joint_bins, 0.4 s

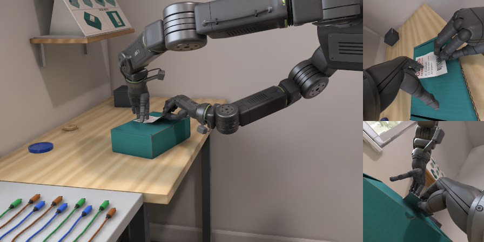R joints 37 -2 -76 61 108 57 -69, 601 113 879, 85 14 -50, 50 8 86, 0, tips 13 34 104, 17 42 105, 3 43 103, -11 39 102, -23 41 92. L joints 81 26 -105 52 112 -47 -36, 644 165 874, -10 14 -99, -58 79 17, 81, tips 13 11 103, 18 -88 105, 3 -90 105, -11 -90 102, -24 -87 86. Torso joints 756. Base. Camera -226 1079 1221, 60 -75 -28, -79 -61 -3

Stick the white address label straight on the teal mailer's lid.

128 128 128 128 128 128 128 0 128 128 128 128 128 128 128 128 128 128 128 128 128 128 128 132 140 122 156 117 137 148 255 128 128 128 128 128 128 128 128 128 128 128 128 128 128 128 128 128 128 128
